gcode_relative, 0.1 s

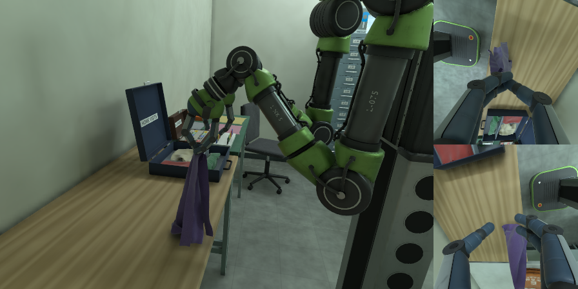R 434 -123 1120, 14 1 -99, -98 11 -14, 35, tips 0 -28 145, 12 23 148, -12 24 147. L 437 120 1126, 15 0 -99, 98 13 15, 0, tips 0 4 143, 12 3 144, -12 -3 146. Base. Camera 291 768 1356, 14 -94 -31, -99 -16 5

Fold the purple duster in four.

T1 G91 G1 X1.9 Y1.4 Z-5.9 A1.7 B0.7 C-1.0 S52.5
T1 M100 (thumb) 0.0 1.2 -0.5
T2 G91 G1 X5.1 Y-0.8 Z1.6 A-1.0 B0.2 C2.5 S0.0
